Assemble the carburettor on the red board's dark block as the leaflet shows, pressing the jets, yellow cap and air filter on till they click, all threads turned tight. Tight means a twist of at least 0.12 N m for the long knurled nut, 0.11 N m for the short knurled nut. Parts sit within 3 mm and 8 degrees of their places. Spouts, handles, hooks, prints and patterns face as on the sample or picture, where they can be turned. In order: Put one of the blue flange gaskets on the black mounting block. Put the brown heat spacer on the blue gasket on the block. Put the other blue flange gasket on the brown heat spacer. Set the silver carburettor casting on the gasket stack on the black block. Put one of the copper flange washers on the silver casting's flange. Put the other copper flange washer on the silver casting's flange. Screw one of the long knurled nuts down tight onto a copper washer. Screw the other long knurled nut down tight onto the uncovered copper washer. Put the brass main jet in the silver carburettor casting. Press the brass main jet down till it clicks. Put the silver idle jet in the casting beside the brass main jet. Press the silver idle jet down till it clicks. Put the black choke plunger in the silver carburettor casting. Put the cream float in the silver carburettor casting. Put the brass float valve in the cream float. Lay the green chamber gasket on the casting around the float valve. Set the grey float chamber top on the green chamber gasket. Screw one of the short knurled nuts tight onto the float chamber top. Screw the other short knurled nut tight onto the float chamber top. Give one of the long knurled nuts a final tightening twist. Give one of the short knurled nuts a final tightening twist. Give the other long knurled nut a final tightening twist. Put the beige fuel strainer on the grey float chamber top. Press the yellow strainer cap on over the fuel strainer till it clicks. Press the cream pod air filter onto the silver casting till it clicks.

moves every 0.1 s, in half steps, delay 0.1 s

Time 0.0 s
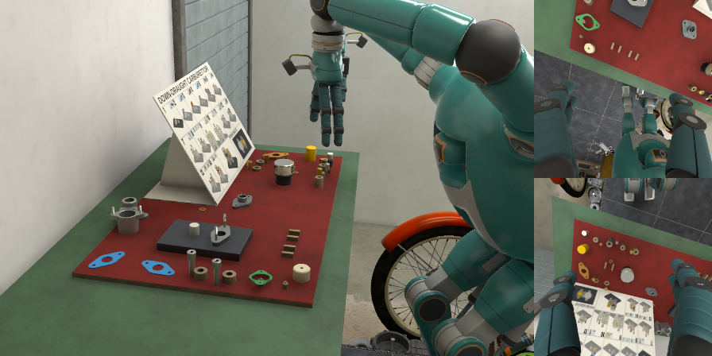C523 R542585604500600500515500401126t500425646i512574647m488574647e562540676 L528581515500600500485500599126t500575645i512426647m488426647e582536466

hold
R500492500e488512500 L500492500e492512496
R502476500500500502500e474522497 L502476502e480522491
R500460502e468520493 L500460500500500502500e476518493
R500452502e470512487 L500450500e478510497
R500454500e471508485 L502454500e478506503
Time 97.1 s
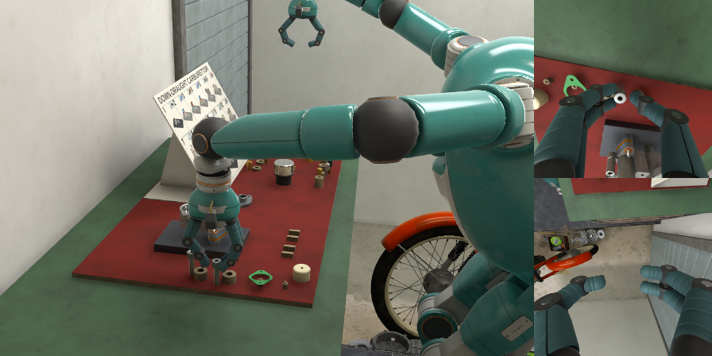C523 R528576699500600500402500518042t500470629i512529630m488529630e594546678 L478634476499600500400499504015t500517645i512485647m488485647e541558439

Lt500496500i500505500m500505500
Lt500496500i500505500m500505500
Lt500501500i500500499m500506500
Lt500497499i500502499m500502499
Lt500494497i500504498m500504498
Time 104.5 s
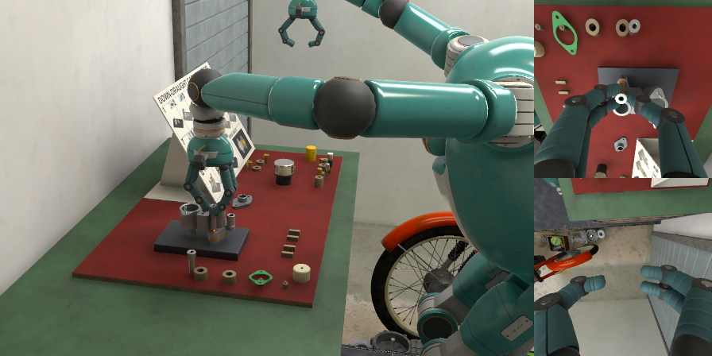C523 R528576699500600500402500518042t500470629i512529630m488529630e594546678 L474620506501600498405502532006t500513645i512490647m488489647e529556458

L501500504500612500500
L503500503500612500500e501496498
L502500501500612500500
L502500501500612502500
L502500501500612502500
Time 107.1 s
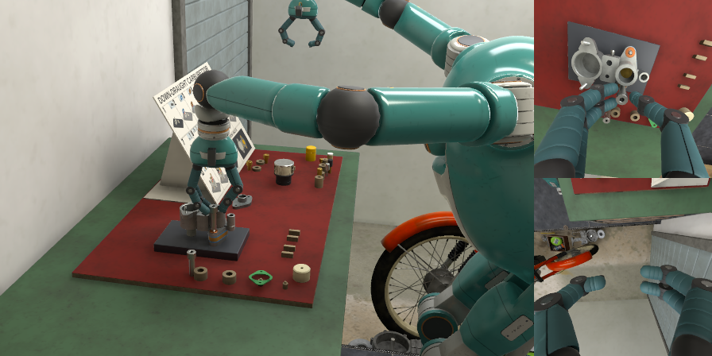C523 R528576699500600500402500518042t500470629i512529630m488529630e595546678 L475621506499600501600501509017t500518645i512484647m488484647e530559455

L494500501500386498500t500501500e496492509
L494500500500386498500
L495500497500386498500
L497500495500386500500
L499500494500386500500
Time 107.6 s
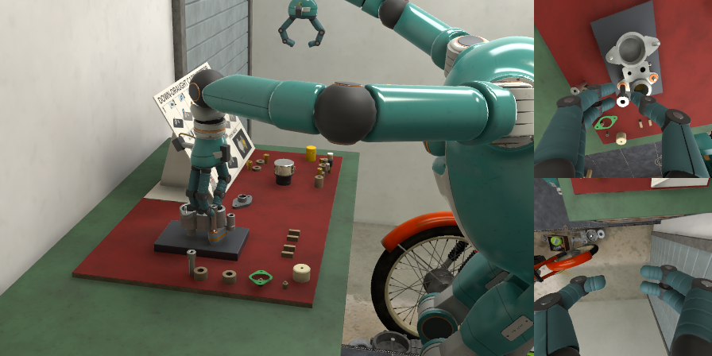C523 R528576699500600500402500518042t500470629i512529630m488529630e594546678 L474621506500600500540500592020t500520645i512481647m488481647e529558457

L501500496502386500500
L501500496502386500500e501490498
L501502496500386500500
L503500495500386500500
L503500497500386500500
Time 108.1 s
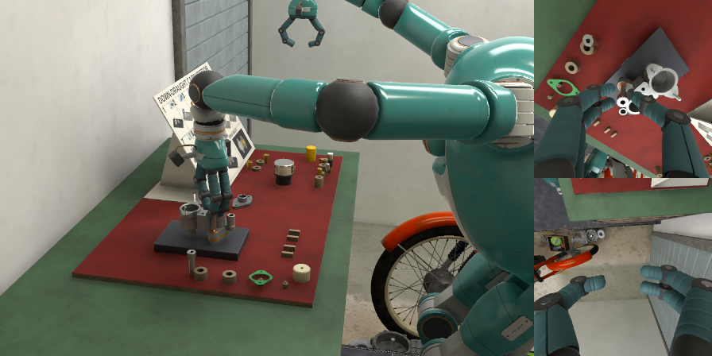C523 R528576699500600500402500518042t500470629i512529630m488529630e594546678 L474621505500600500439500579021t500520645i512481647m488481647e530556456

L503500497500386498500
L504500499500386498500
L504500501500386500500e502488500
L506500500500386500500
L504500501500386500500
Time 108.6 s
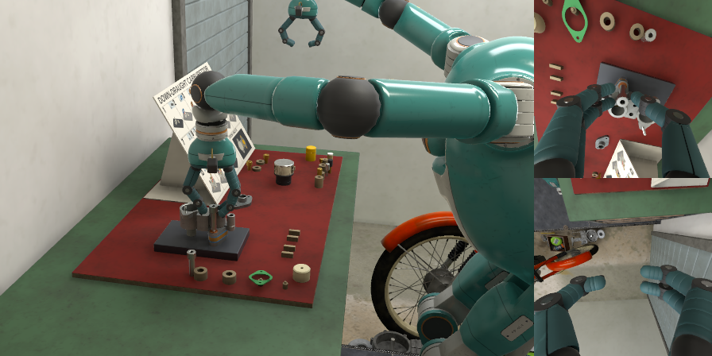C523 R528576699500600500402500518042t500470629i512529630m488529630e594546678 L475621505500600500401500484021t500520645i512481647m488481647e531555456

L504502501500386500500
L503500503500386500500
L503500503502386500500
L501502506502386500500
L501502504500386500500e499492504
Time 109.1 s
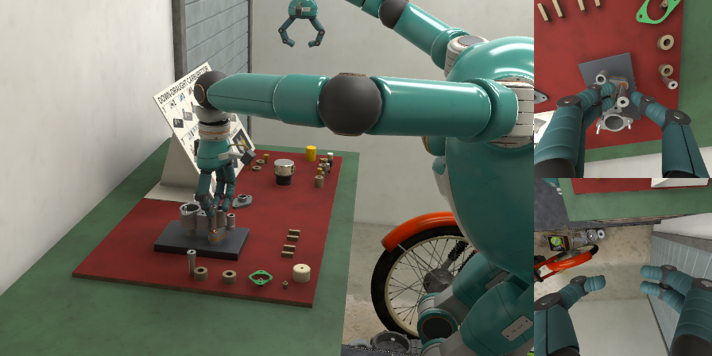C523 R528576699500600500402500518042t500470629i512529630m488529630e594546678 L476621505500600500466500406021t500520645i512481647m488481647e531554456

L501500504500386498500
L499500504500394498500
L499502502500434500500
hold
L500500500500496500500
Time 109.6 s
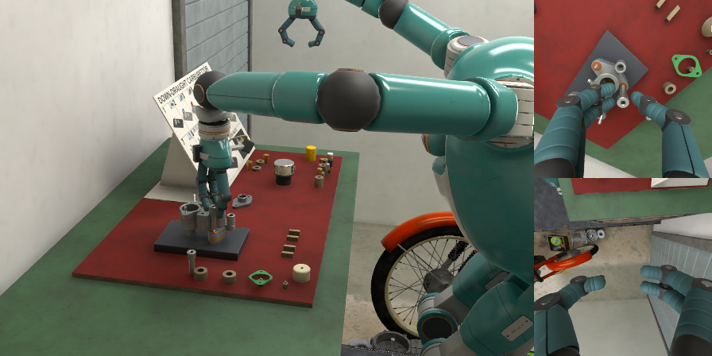C523 R528576699500600500402500518042t500470629i512529630m488529630e594546678 L476621506500600500547500412020t500520645i512482647m488482647e530553457

hold
hold
L500500500500512500500t500496500i500504500m500505500
L501500498500530500500i500505500
L501500496500564500500t500496500i500505500m500505500
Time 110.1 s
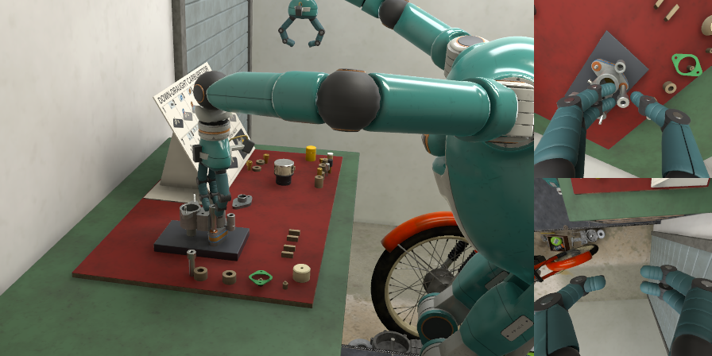C523 R528576699500600500402500518042t500470629i512529630m488529630e594546678 L476621506500600500541500409017t500518645i512483647m488483647e530553457

L501500496500596500500t500498499i500502499m500502499e503500495
L501500496500610500500t500494498i500506498m500505498
L499500496500614502500t500494498i500505498m500505498
L497500497500616502500t500493498i500505499m500505499
L497500497500616500500i500504499m500506498
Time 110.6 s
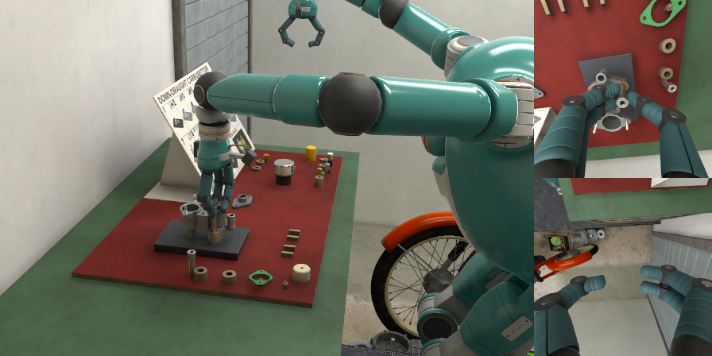C523 R528576699500600500402500518042t500470629i512529630m488529630e594546678 L476621505499600500453500412008t500514644i512489645m488487646e531554456

L498500499500616500500t500493498i500503499m500507498e499500502
L496500499500616500500t500492497i500503499m500508497
L496500499500616500500t500491496i500503499m500509497
L496500501500614500500t500493497i500501500m500507498
L496500501499614502500t500495498i500499500m500506498
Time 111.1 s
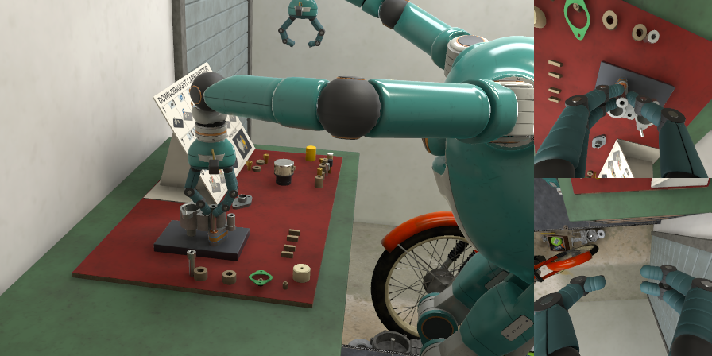C523 R528576699500600500402500518042t500470629i512529630m488529630e595546678 L475621504500600500400500501005t500513645i512494644m488487646e531555456

L497500503500616502500t500496499i500498501m500505499
L499500502500616500500t500497499i500497501m500504498
L499500502500616500500t500498499i500497501m500504499e497500505
L499500502500616500500t500498499i500497501m500503499
L499500504500616502500
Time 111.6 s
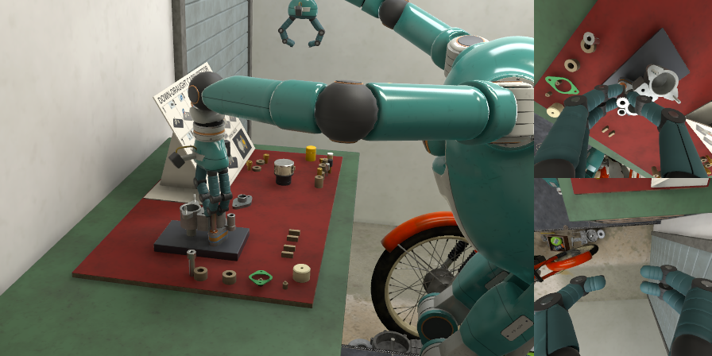C523 R527576699500600500402500518042t500470629i512529630m488529630e594546678 L474621505500600500454500589007t500514645i512491645m488487646e530557457

L499500504500616502500
L501500504499614502500t500496499m500504499
L501500504498614500500i500501500
L503500503500616500500
L503500503500616500500e500500500
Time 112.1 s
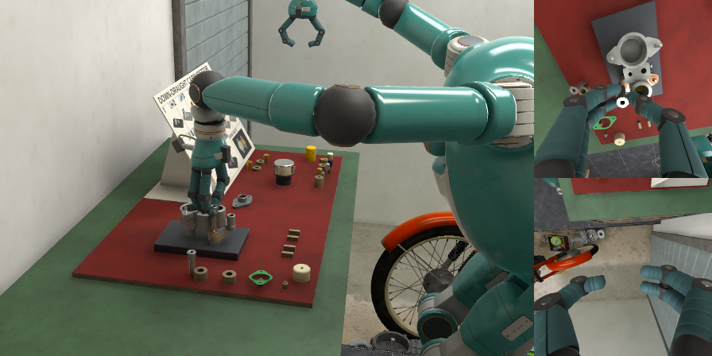C523 R528576699500600500402500518042t500470629i512529630m488529630e594546678 L474621507500600500556500583008t500514645i512490645m488487647e529559457

L504500501500616500500t500498499i500499500m500503499
L504500501500614500500
L504500499500614500500t500499500i500498501m500502499
L504500499500616500500
L504500499500608500500e501496498
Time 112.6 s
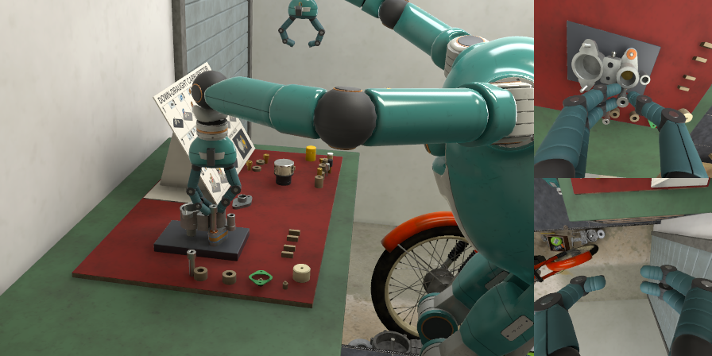C523 R528576699500600500402500518042t500470629i512529630m488529630e594546678 L475621507500600500599500489009t500515645i512489646m488487647e530560457

L502500500500568500500t500498499
hold
L500500500500504500500
Lt500499500i500499500m500501500
Lm500502500
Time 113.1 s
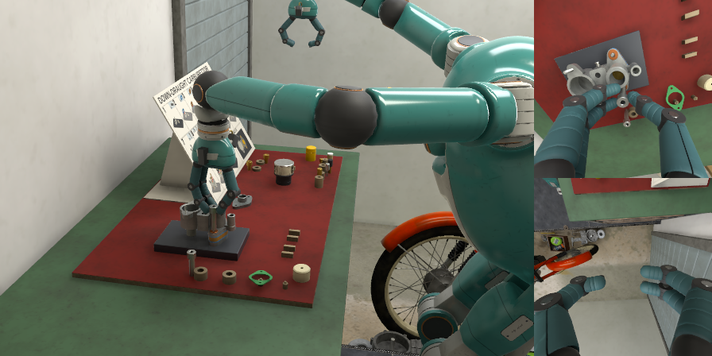C523 R528576699500600500402500518042t500470629i512529630m488529630e595546678 L476621507500600500587500450010t500515646i512488646m488487647e530559456

Li500500499
L500500500500498500500t500499500i500501500m500501500
L500500500500494500500t500501499i500499500m500499499
L498500500500480500500t500502500i500498501m500498500
L498500500500464500500t500504499i500496500m500496499
L498500500500432500500t500504500i500496500m500496500
L496500501500402500500t500502500i500495500m500496500
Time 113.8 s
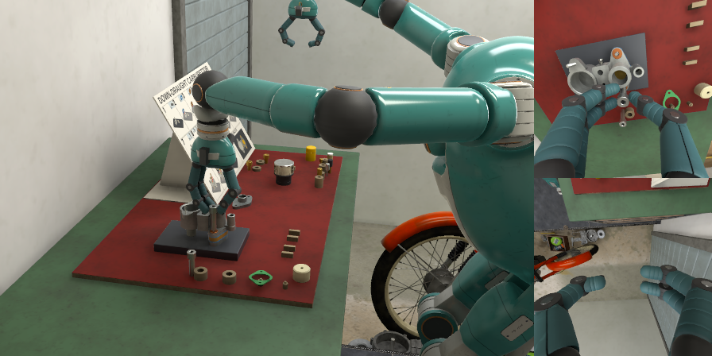C523 R528576699500600500402500518042t500470629i512529630m488529630e595546678 L475621507500600500593500464013t500517645i512487646m488485647e530559456

L496500499500390500500t500501500
L496500499500386500500m500499500
L496500499500386500500e500492502
L495500497500386500500
L497500495500386500500
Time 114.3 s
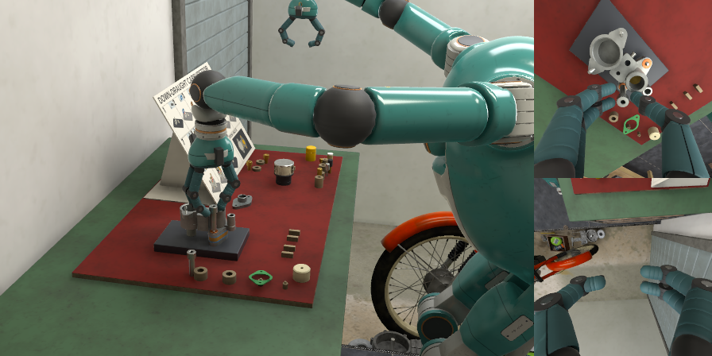C523 R528576699500600500402500518042t500470629i512529630m488529630e594546678 L474621507500600500581500559020t500519645i512482647m488482647e529559457

L499500496502386500500
L499500496502386500500
L499500496500386500500
L501500496500386500500e500490500
L501500496500386500500
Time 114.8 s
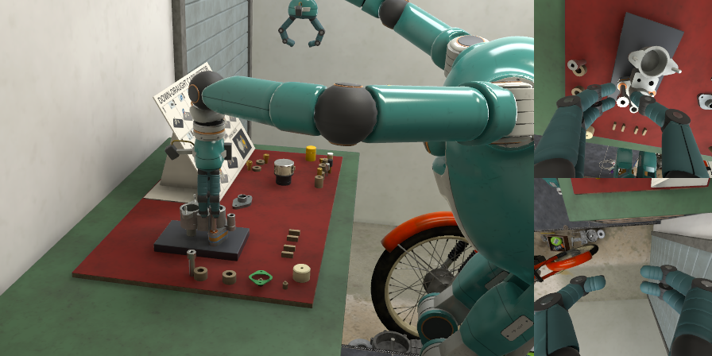C523 R528576699500600500402500518042t500470629i512529630m488529630e594546678 L474621506500600500487500599020t500519645i512482647m488482647e530558457

L503500495500386500500
L503500497500386498500
L503500497500386498500
L504500499500386500500
L506500500500386500500e503486497
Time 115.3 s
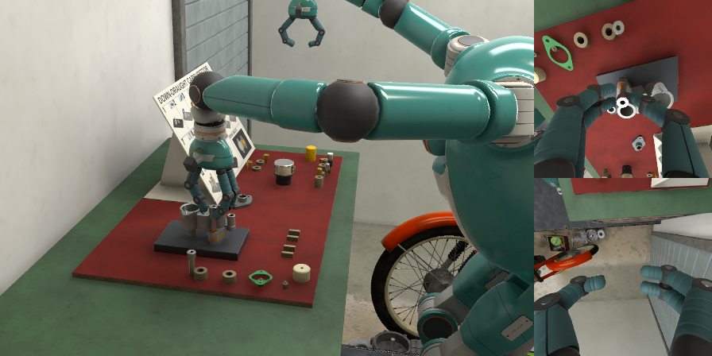C523 R528576699500600500402500518042t500470629i512529630m488529630e595546678 L475621504500600500407500537020t500519645i512482647m488482647e530556456

L506498500500386500500
L504498501500386500500
L502500501500386500500
L503502503500386500500
L503500505502386500500
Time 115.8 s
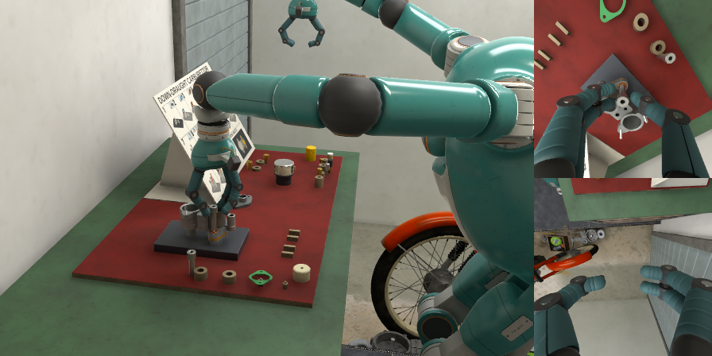C523 R528576699500600500402500518042t500470629i512529630m488529630e594546678 L476621505500600500423499436020t500519645i512482647m488482647e531554456

L503500505502386500500
L501500504500386498500e501492504
L499500504500386498500
L499500504500394500500
L500502502500434500500
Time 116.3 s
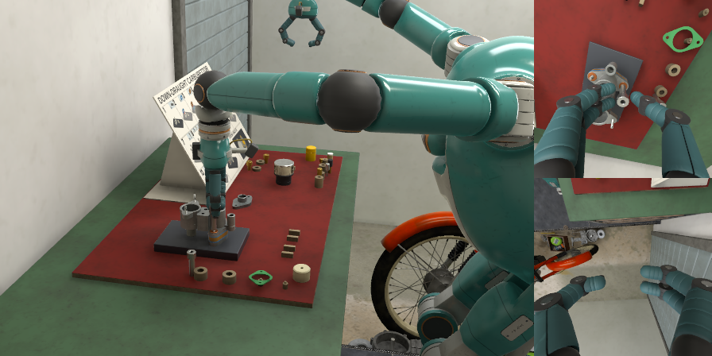C523 R528576699500600500402500518042t500470629i512529630m488529630e595546678 L476621506500600500519500402020t500519645i512482647m488482647e531553457

L500500500500476500500
hold
L500500500500500500500
L500500500500502500500t500496500i500504500m500504500
L500500500500512500500i500505500m500505500
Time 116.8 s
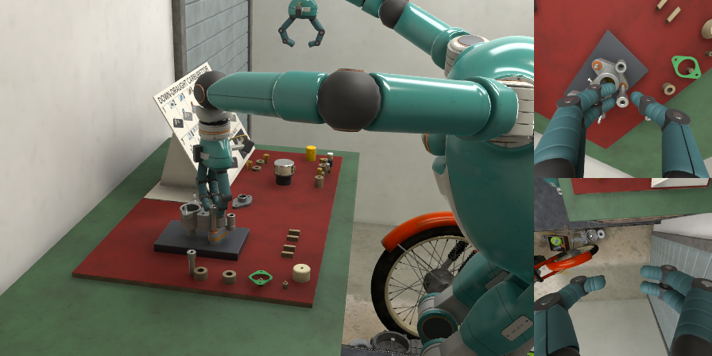C523 R528576699500600500402500518042t500470629i512529630m488529630e595546678 L476621506500600500547500412020t500519645i512482647m488482647e531553457

L500500498500528500500t500496500
L500500498500562500500t500497499i500503499m500503499
L501500496500596500500t500490496i500507497m500508497e501496498
L499500496500612502500t500490496i500508497m500508497
L499498496500614502500t500492497i500506498m500507498
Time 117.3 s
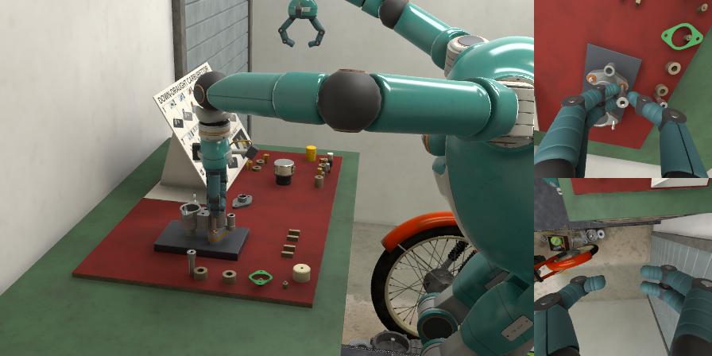C523 R527576699500600500402500518042t500470629i512529630m488529630e594546678 L476621505500600500493500400008t500513644i512489645m488487646e531553456

L497498497500616500500t500492497m500508497
L498498499500616500500t500492497i500502500m500509497
L498498499500616500500t500492497
L496498499500616500500m500508497
L496498501500614500500t500494498i500499501m500506498
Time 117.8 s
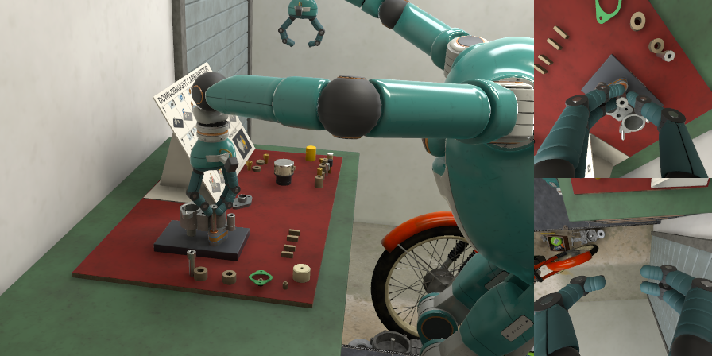C523 R527576699500600500402500518042t500470629i512529630m488529630e594546678 L475621504500600500409500459005t500513644i512494644m488487646e531555455

L496498501500616502500t500495498i500498500m500505498e499500502
L496500501500616502500t500497499i500497501m500504499
L497500503500616502500t500497499i500496501m500503499
L499500502500616500500t500498499
L499498502498616500500
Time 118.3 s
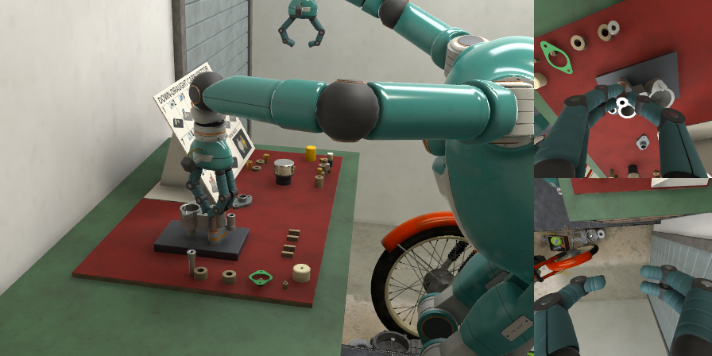C523 R528576699500600500402500518042t500470629i512529630m488529630e595546678 L474621505500600500421500561007t500514645i512491645m488487647e530556456

L499500504498614500500
L499500504500614500500t500496499m500504499e500500502
L499500504500616500500
L501498504500616502500t500495498i500501500m500505498
L503500503500616502500
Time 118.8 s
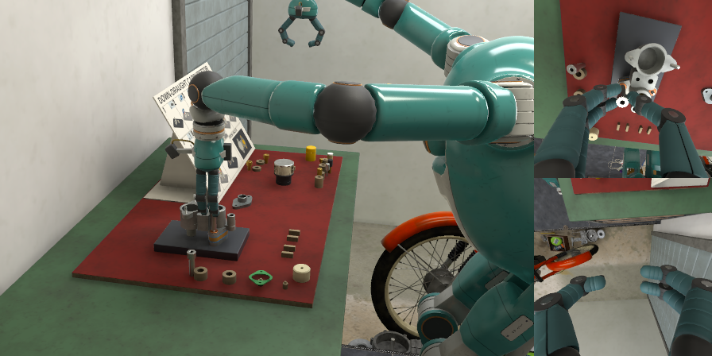C523 R528576699500600500402500518042t500470629i512529630m488529630e595546678 L474621506500600500517500599008t500514645i512490645m488487647e529558457

L503500503500616500500
L502498501500616500500t500497499m500504499
L502498501500614500500e500498500
L504500501500614500500i500499500
L504500499500616500500t500497499m500503499
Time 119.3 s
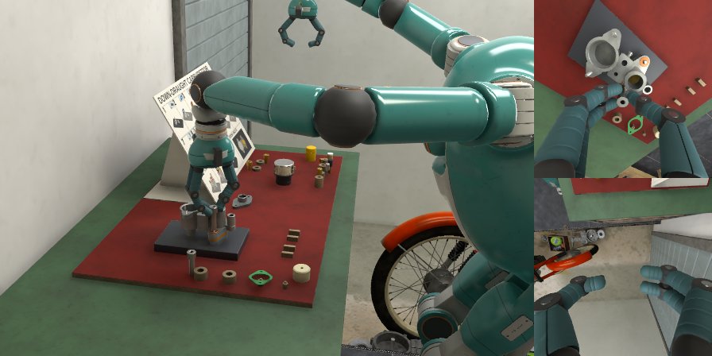C523 R528576699500600500402500518042t500470629i512529630m488529630e595546678 L475621507500600500595500532008t500514645i512491645m488487647e530559457

L504500499500616500500
L504500499500606502500
L502498500500568502500i500499501
L500498500500526500500
hold
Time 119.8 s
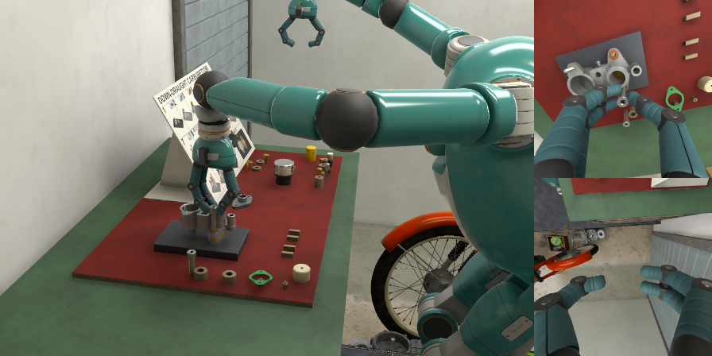C523 R528576699500600500402500518042t500470629i512529630m488529630e594546678 L476621507500600500587500451009t500514645i512489646m488487647e530560456

Lt500498499
Lm500502500
L500500500500496500500t500499500m500501500
L500500500500492500500t500501500i500499500m500499500
L498500500500482500500t500502500i500498500m500498500
L498500500500466500500t500503500i500496500m500496500
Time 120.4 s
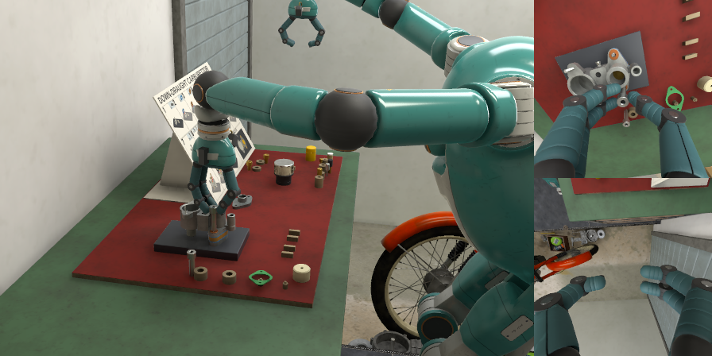C523 R528576699500600500402500518042t500470629i512529630m488529630e595546678 L476621507500600500588500453010t500515646i512489646m488487647e530560456

L498500500500432500500t500504500i500495500m500496500e497492505
L496500501500402500500t500502500m500496500
L496500499500390500500i500496501
L496500499500386498500
L495500497500386498500t500501500i500498500
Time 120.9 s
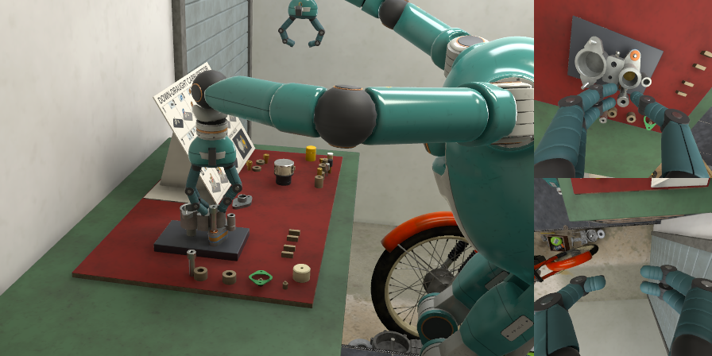C523 R528576699500600500402500518042t500470629i512529630m488529630e594546678 L475621507499600500598500519019t500519646i512484646m488482647e530559457

L497500497500386500500
L497500497500386500500e502490500
L499500496500386500500
L499500496500386500500
L501502496500386500500
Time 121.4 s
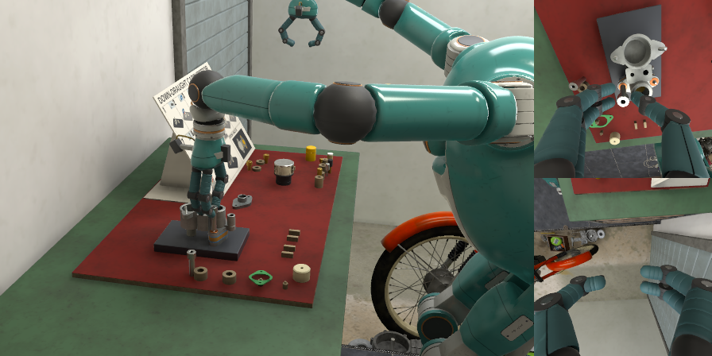C523 R528576699500600500402500518042t500470629i512529630m488529630e595546678 L474621506500600500530500595021t500520646i512482646m488481647e530558457

L500500494500386500500
L501500496500386500500
L501500498500386500500e503490497
L503500497500386500500
L503500497500386500500
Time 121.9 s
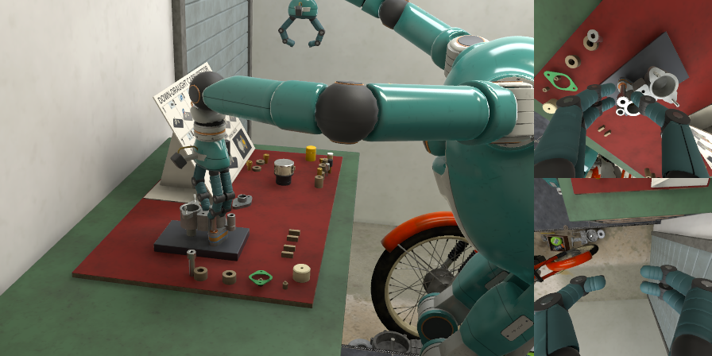C523 R528576699500600500402500518042t500470629i512529630m488529630e595546678 L474621505500600500430500572021t500520646i512482646m488481647e530557456

L504500499502386500500
L504500499502386500500
L506500500500386498500
L506500500500386498500e500488502
L505500503500386500500
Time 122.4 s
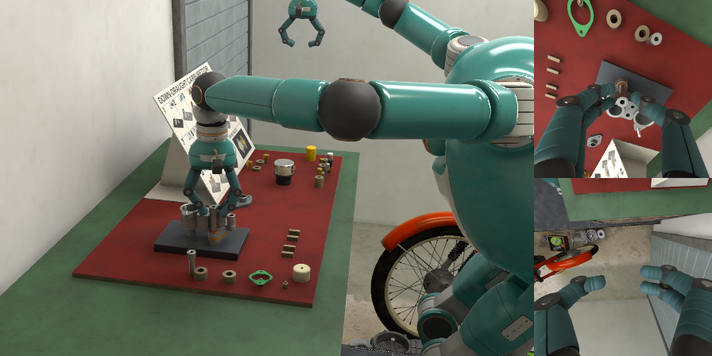C523 R528576699500600500402500518042t500470629i512529630m488529630e594546678 L475621504500600500404500473021t500520646i512482646m488481647e531556455

L501500506500386500500
L501500506500388500500
L501500504500386500500
L501500504500386500500
L499500504500386500500e501490504
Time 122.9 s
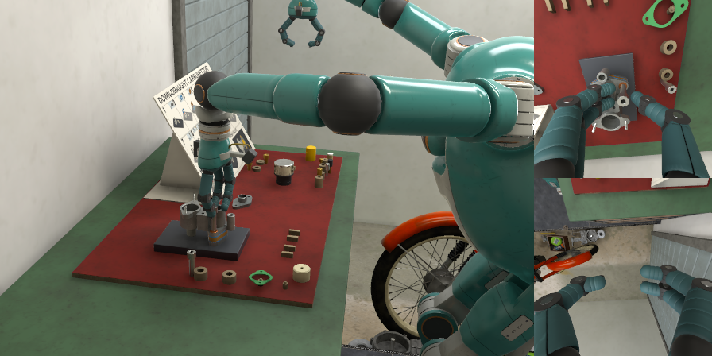C523 R528576699500600500402500518042t500470629i512529630m488529630e595546678 L476621505500600500476500403021t500520646i512482646m488481647e531554456

L499500504502392500500
L499500502502432500500
L500502500
hold
hold
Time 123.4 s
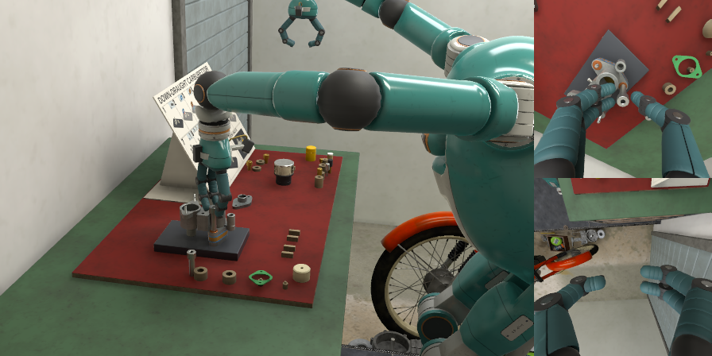C523 R528576699500600500402500518042t500470629i512529630m488529630e595546678 L476621506500600500547500412021t500520646i512482646m488481647e531552457

L500500500500512500500t500496500i500504500m500505500
L500500498500528500500t500495500m500506500
L501500498498562500500t500495500i500504500
L501500496498596500500t500497499m500503499
L499500496500612500500t500492497i500506498m500507497
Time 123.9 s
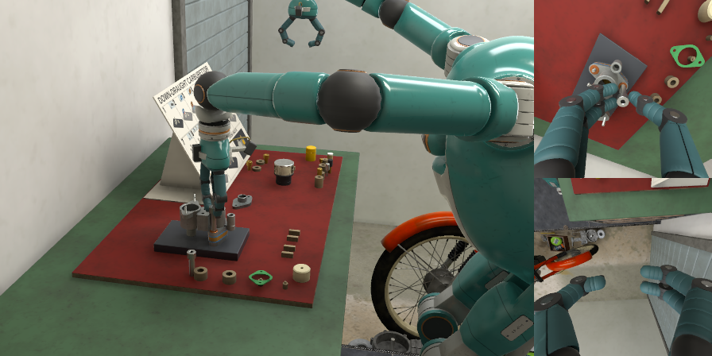C523 R528576699500600500402500518042t500470629i512529630m488529630e595546678 L476621506500600500524500403013t500516646i512485646m488486647e531553456

L499500494500614500500t500491496e503500495
L499500496500616500500i500506498m500507498
L497498497500616500500m500508497
L498498499500616500500
L498498499500616500500t500493498m500506498
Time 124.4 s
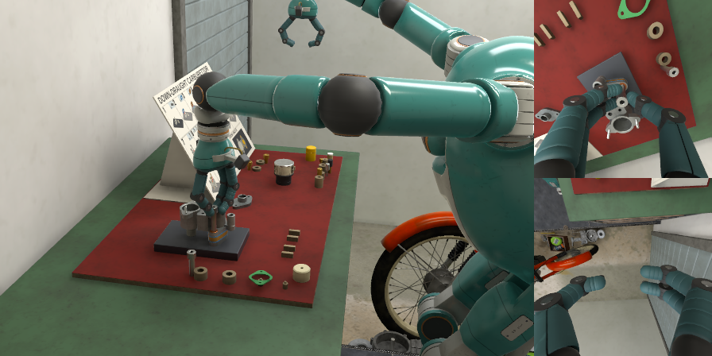C523 R527576699500600500402500518042t500470629i512529630m488529630e595546678 L476621505500600500427500432007t500513645i512491644m488487646e531554455

L496500499500614500500t500494498i500499500
L496500501500614502500
L496498501500616502500t500495498i500498501m500505498e499498502
L496498501498616500500t500496499
L497498503498616500500i500498501m500504499
